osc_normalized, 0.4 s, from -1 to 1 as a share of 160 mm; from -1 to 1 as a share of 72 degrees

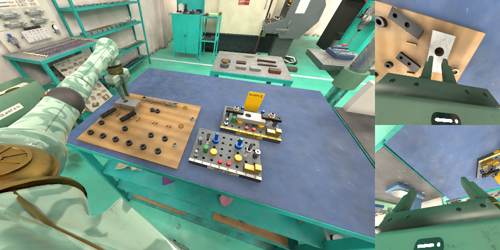R 533 -305 1059, 48 0 -87, 0 100 1, 110. L 486 631 937, 0 -2 -100, 96 27 -1, 22. Base. Camera 156 44 1324, 59 38 -71, 54 -84 0

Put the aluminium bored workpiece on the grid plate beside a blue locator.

[0.000, 0.000, 0.000, 0.000, 0.000, 0.000, -1.00, 0.002, 0.007, -0.081, 0.000, 0.000, -0.013, 0.60, 0.000, 0.000, 0.000]
